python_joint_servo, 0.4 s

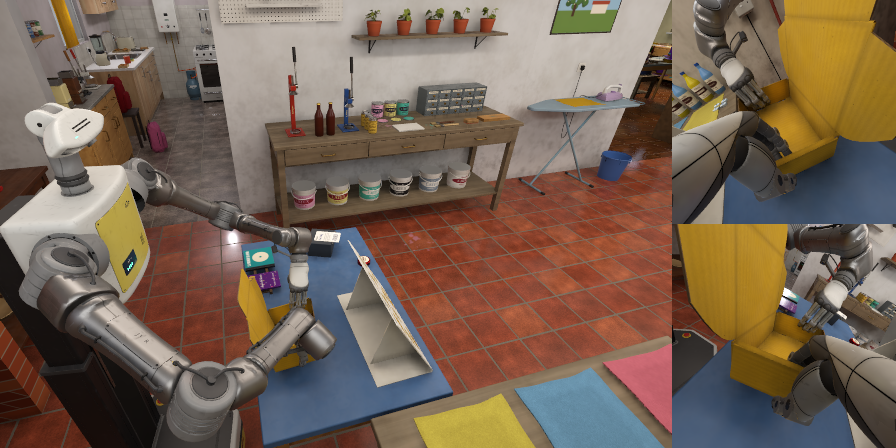R joints 56 48 -76 96 103 -49 -48, 559 -128 862, -13 0 -99, -6 100 1, 18, tips 16 35 133, 25 69 136, 6 69 135, -11 69 131. L joints 31 35 -39 101 75 -74 -38, 544 117 864, -12 -1 -99, -6 100 0, 22, tips 16 -33 134, 25 -71 136, 6 -72 136, -11 -72 132. Torso joints 832. Base. Camera 570 -867 1821, 11 83 -54, 99 -13 0
right.servo_j([0.979, 0.841, -1.320, 1.668, 1.799, -0.855, -0.836])
right.gripper.move(0.018)
right.move_thumb(0.016, 0.035, 0.133)
right.move_index(0.025, 0.069, 0.136)
right.move_middle(0.006, 0.069, 0.135)
right.move_ring(-0.011, 0.069, 0.131)
left.servo_j([0.536, 0.615, -0.686, 1.768, 1.311, -1.294, -0.656])
left.gripper.move(0.022)
left.move_thumb(0.016, -0.033, 0.134)
left.move_index(0.025, -0.071, 0.136)
left.move_middle(0.006, -0.072, 0.136)
left.move_ring(-0.011, -0.072, 0.132)
torso.move(0.832)
base.move(0.000, 0.000, 0.000)

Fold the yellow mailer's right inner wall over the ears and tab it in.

right.servo_j([0.974, 0.840, -1.321, 1.663, 1.794, -0.853, -0.839])
right.gripper.move(0.002)
right.move_thumb(0.016, 0.034, 0.133)
right.move_index(0.025, 0.062, 0.133)
right.move_middle(0.006, 0.062, 0.132)
right.move_ring(-0.011, 0.065, 0.129)
left.servo_j([0.532, 0.615, -0.689, 1.763, 1.304, -1.291, -0.660])
left.gripper.move(0.007)
left.move_thumb(0.015, -0.033, 0.134)
left.move_index(0.024, -0.066, 0.135)
left.move_middle(0.006, -0.065, 0.133)
left.move_ring(-0.011, -0.067, 0.130)
